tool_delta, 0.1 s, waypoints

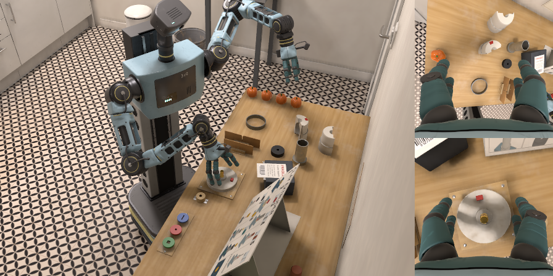R 56 1232 1170, 40 87 -28, -58 0 -82, 108, tips 19 -62 132, 19 62 132, -19 62 132, -19 -63 132. L 358 1037 1555, 24 90 -36, -23 -30 -92, 112, tips 19 66 131, 19 -66 131, -19 -66 131, -19 66 131. Base. Camera 1291, -1 67 74, 100 1 0

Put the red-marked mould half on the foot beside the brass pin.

R501500499500500500504t500496499i500505498m500503499r500497499 L500500500500500500496t500494500i500506500m500506500r500494500 B500500500
